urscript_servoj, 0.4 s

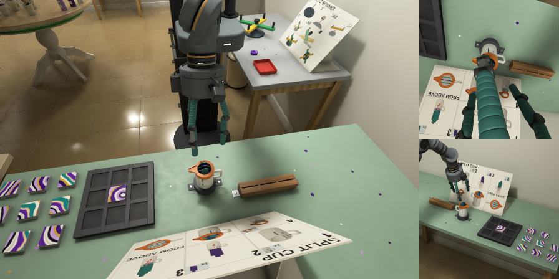R joints 0 11 27 103 -8 36 103, 669 -86 1001, 32 -5 -95, -77 56 -29, 88. Torso joints 786. Camera 1018 -137 1427, -63 12 -76, 19 98 0
servoj([0.0061, 0.1876, 0.4756, 1.7928, -0.1394, 0.6285, 1.8049])
rq_move(80)
set_torso([0.786])

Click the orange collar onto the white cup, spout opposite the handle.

halt
